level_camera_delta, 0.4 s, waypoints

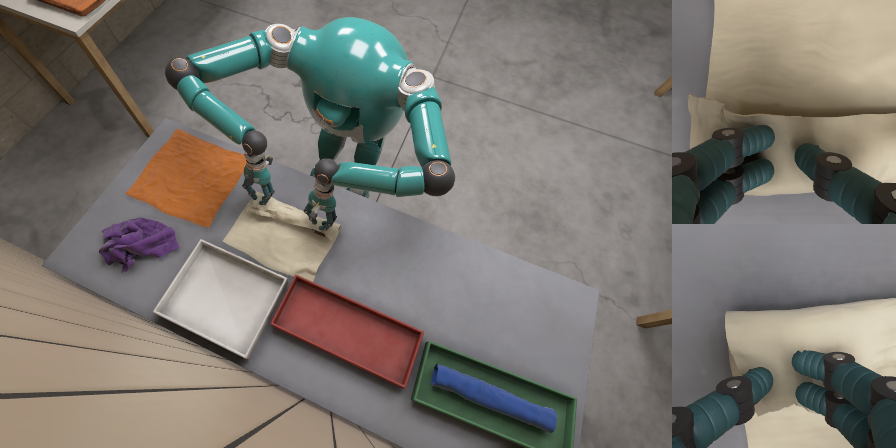R -241 1062 582, -10 96 -24, 92 -1 -40, 12, tips 0 -16 146, 12 13 146, -12 15 147. L -33 1062 489, -11 97 -23, -91 0 42, 12, tips 0 15 145, 12 -14 147, -12 -13 146. Base. Camera 1116, 2 91 42, 100 -2 0

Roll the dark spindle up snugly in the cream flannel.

R502504506501500500503t500500500i500508502m500500500 L504504505500500500504t500500500i500500500m500494503 B500500500
